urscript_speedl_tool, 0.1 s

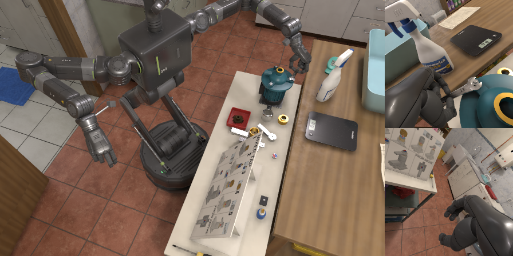R -353 930 514, -1 99 -15, 56 -12 -82, 35, tips 15 22 125, 24 72 126, 6 72 125, -10 40 66, -21 39 60. L 476 1022 1030, -14 98 -17, -85 -3 53, 2, tips 18 -33 107, 18 -56 109, 7 -45 63, -10 -43 56, -22 -42 51. Base. Camera 1976, -3 82 57, 100 4 0

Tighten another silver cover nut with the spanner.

speedl(in_tool([0.000, 0.000, 0.000, 0.00, 0.00, 0.00]), a=5) # right
rq_move(160) # right
set_thumb([0.000, 0.000, 0.000]) # right
set_index([0.000, 0.000, 0.000]) # right
set_middle([0.000, 0.000, 0.000]) # right
set_ring([0.000, 0.000, 0.000]) # right
set_little([0.000, 0.000, 0.000]) # right
speedl(in_tool([0.004, -0.008, 0.001, -0.05, -0.01, 0.18]), a=5) # left
rq_move(255) # left
set_thumb([0.000, 0.000, 0.000]) # left
set_index([0.000, 0.000, 0.000]) # left
set_middle([0.000, 0.000, 0.000]) # left
set_ring([0.000, 0.000, 0.000]) # left
set_little([0.000, 0.000, 0.000]) # left
set_base([0.000, 0.000, 0.00])
